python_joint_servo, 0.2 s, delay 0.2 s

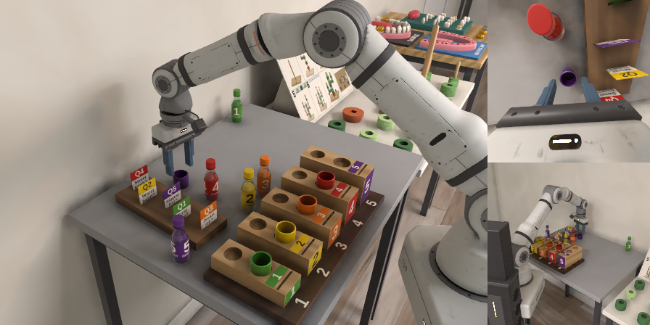R joints 23 48 71 0 61 16, 674 -258 840, 0 -1 -100, 63 78 0, 50. Torso joints 399. Base. Camera 471 610 1417, 5 -84 -54, -100 -6 1
arm.servo_j([0.397, 0.836, 1.240, -0.006, 1.058, 0.286])
arm.gripper.move(0.050)
torso.move(0.399)
base.move(0.000, 0.000, 0.000)

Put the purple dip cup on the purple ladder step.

arm.servo_j([0.397, 0.854, 1.252, -0.006, 1.029, 0.296])
